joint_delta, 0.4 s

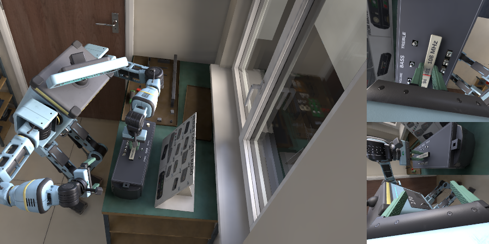R joints 108 89 -66 110 149 -80 -3, 393 -327 232, -5 85 -52, 37 -47 -80, 108. L joints 129 4 -90 92 -82 90 12, 450 -60 129, 0 -1 -100, -97 -26 0, 21. Torso joints 336. Base. Camera 877 -946 1461, -15 65 -75, 92 36 13

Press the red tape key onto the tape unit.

L510498508496511512495515
